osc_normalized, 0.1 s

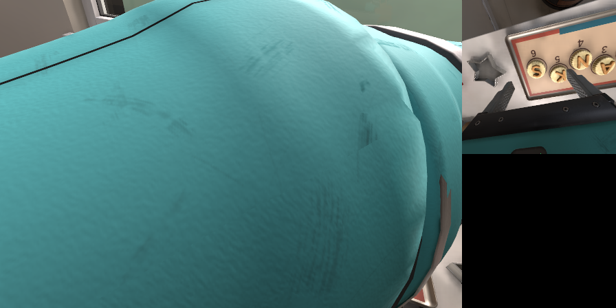R 546 -384 118, 0 0 -100, 4 100 0, 106. Camera 204 -164 448, 73 21 -65, 32 -95 4

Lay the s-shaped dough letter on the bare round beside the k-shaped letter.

[-0.052, 0.039, 0.068, 0.000, 0.000, 0.000, -1.00]
